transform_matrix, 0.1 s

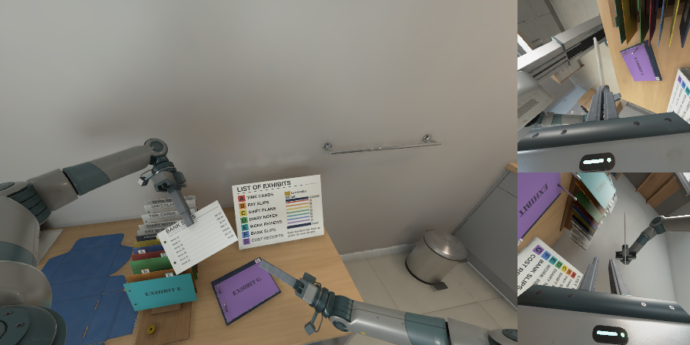R 484 145 214, 15 98 13, -49 -5 87, 24. L 464 390 344, -39 -68 -62, 70 22 -68, 3. Base. Camera 137 33 852, 75 29 -59, 36 -93 0
right matrix: -0.862 -0.486 0.146 0.484 0.193 -0.048 0.980 0.145 -0.469 0.873 0.135 0.214; gripper: 0.024
left matrix: -0.599 0.697 -0.394 0.464 0.703 0.223 -0.675 0.390 -0.383 -0.682 -0.624 0.344; gripper: 0.003
base: 0.000 0.000 0.000

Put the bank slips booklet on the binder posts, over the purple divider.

right matrix: -0.779 -0.620 0.088 0.467 0.230 -0.152 0.961 0.175 -0.583 0.769 0.261 0.266
left matrix: -0.611 0.684 -0.399 0.457 0.681 0.197 -0.705 0.376 -0.404 -0.702 -0.586 0.343; gripper: 0.000
